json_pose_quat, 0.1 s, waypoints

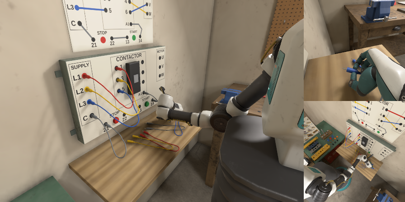R 493 -441 39, 42 -39 -82, -68 -74 0, 1, tips 17 34 106, 19 56 108, 6 45 63, -10 42 56, -22 41 51. Base. Camera 132 446 549, 46 -79 -41, -87 -50 -2
{"arm": {"position": [0.493, -0.441, 0.039], "rotation": [0.108, 0.889, -0.348, 0.279], "gripper": 0.001, "thumb": [0.017, 0.034, 0.106], "index": [0.019, 0.056, 0.108], "middle": [0.006, 0.045, 0.063], "ring": [-0.010, 0.042, 0.056], "little": [-0.022, 0.041, 0.051]}, "base": [0.000, 0.000, 0.000]}

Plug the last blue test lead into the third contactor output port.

{"arm": {"position": [0.507, -0.445, 0.089], "rotation": [0.077, 0.894, -0.323, 0.300], "gripper": 0.000, "thumb": [0.018, 0.042, 0.102], "index": [0.020, 0.048, 0.103], "middle": [0.006, 0.044, 0.063], "little": [-0.021, 0.041, 0.051]}, "base": [0.000, 0.000, -0.001]}
